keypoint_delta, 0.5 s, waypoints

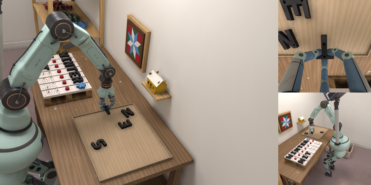R -98 1006 1234, 0 100 0, -100 0 7, 17, tips 0 -16 146, 14 7 145, -15 8 146. Base. Camera 1077, 6 58 81, 100 -9 0

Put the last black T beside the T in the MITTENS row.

R355436607480500489519500510t500505498i492498497m511494495 B500500500
